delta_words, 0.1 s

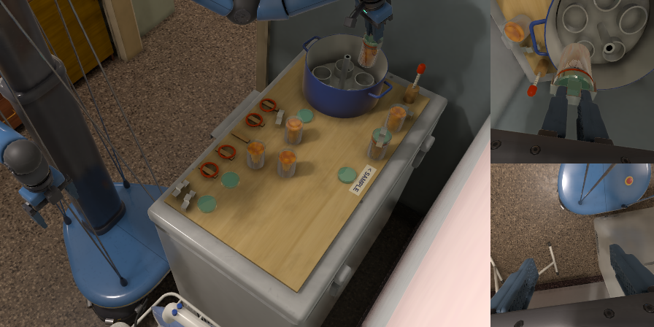R -490 1047 596, 0 100 0, 59 0 81, 94. L 354 872 1053, 27 95 17, -52 0 85, 17. Base. Camera 2000, -1 82 57, 100 1 0

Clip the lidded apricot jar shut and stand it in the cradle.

R right 0 L right 15 down 25 away 33 ccw 7 close 17 B500500500
